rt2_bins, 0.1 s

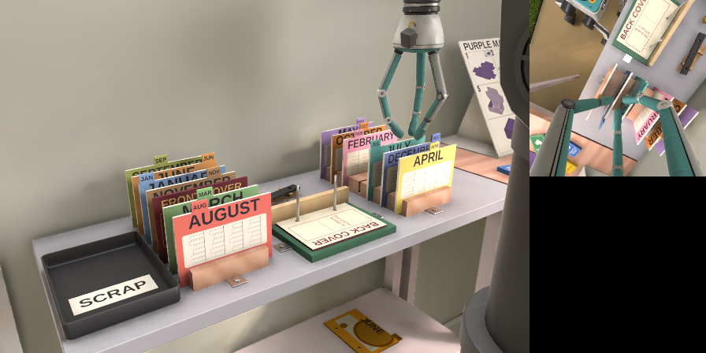R 477 -387 919, 0 0 -100, 100 1 0, 21, tips 0 -17 199, 15 9 200, -14 9 200. Base. Camera -93 255 1144, 81 -47 -35, -51 -86 -2

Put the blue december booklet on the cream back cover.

0 128 128 122 128 128 128 225 128 128 128 128 128 128 128 128 128 128 128 128
